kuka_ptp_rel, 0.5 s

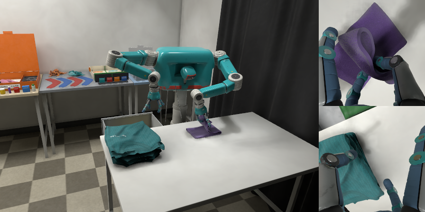R joints 78 73 -87 125 86 -71 31, 365 -274 997, 0 1 -100, 79 61 1, 69, tips 0 -41 123, 92 0 112, 0 41 123, -97 0 108. L joints 72 18 -85 88 77 -97 11, 365 79 894, -10 34 -93, -25 90 36, 4, tips 0 11 122, 76 0 122, 0 -6 118, -77 0 122. Torso joints 537. Base. Camera 1773 -472 1615, -91 15 -39, 15 99 3

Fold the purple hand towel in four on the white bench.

R: GRIP(69.5)
L: PTP_REL {A1 -0.38, A2 -12.10, A3 -3.12, A4 -18.92, A5 -0.34, A6 -1.30, A7 -6.16}
L: GRIP(0.0)
